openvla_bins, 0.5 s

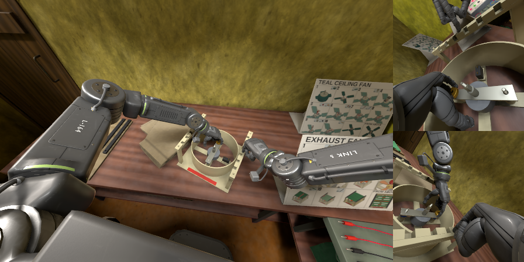R 191 83 552, -10 37 93, -24 -91 34, 0, tips 18 37 68, 14 43 105, 5 37 63, -9 34 55, -19 32 50. L 80 64 678, 0 66 75, -99 9 -8, 45, tips 13 -2 105, 13 -82 104, 5 -36 62, -8 -34 55, -18 -33 50. Base. Head 14 49. Camera 1416, 0 -66 -75

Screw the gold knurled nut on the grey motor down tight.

128 128 128 128 128 128 0 128 128 128 128 129 128 128 128 128 128 128 128 128 128 128 117 119 135 128 128 128 125 128 128 128 129 132 129 128 128 128 128 128 128 128 128 128 128 128 128 128 128
